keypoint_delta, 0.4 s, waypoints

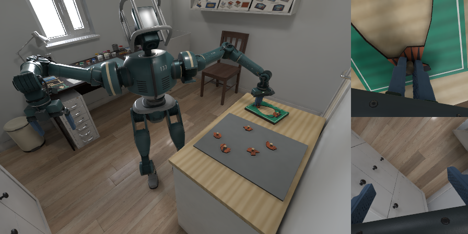R -504 445 524, 0 100 0, 97 0 25, 110. L 541 699 1012, 0 100 0, -100 0 -10, 11. Base. Camera 732, -3 61 79, 100 5 0

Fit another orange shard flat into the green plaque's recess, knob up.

L500500500486499499514499502 B500500500
